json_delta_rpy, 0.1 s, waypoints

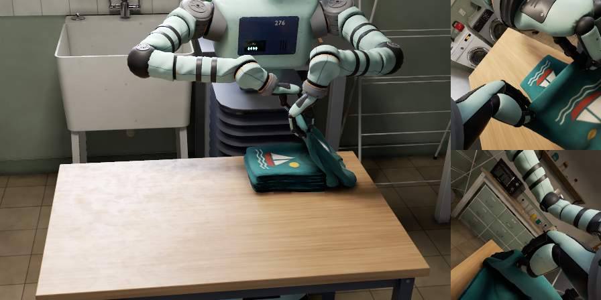R 394 36 177, 0 34 -94, 0 94 34, 4, tips 13 34 103, 18 50 104, 3 50 105. L 520 35 176, 0 35 -94, 0 94 35, 3, tips 12 -32 104, 17 -48 105, 3 -48 105. Base. Camera 2077 -398 941, -88 12 -46, 13 99 2

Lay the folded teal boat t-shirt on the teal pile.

{"right": {"position": {"x": 2.4, "y": -20.5, "z": -15.0}, "rotation": {"roll": 0.1, "pitch": 0.1, "yaw": 0.0}, "grip": 0.00, "thumb": {"thumb_x": 0.7, "thumb_y": 10.5, "thumb_z": -4.0}, "index": {"index_x": -0.5, "index_y": -7.5, "index_z": -2.7}, "middle": {"middle_x": 0.4, "middle_y": -4.8, "middle_z": -2.2}}, "left": {"position": {"x": 2.4, "y": -20.5, "z": -15.0}, "rotation": {"roll": 3.1, "pitch": -0.2, "yaw": 0.0}, "grip": 0.00, "thumb": {"thumb_x": 1.8, "thumb_y": -13.6, "thumb_z": -5.2}, "index": {"index_x": 0.1, "index_y": 9.5, "index_z": -3.9}, "middle": {"middle_x": 0.8, "middle_y": 3.3, "middle_z": -1.7}}, "base": {"forward": -0.2, "left": 0.8, "turn_left": 0.0}}
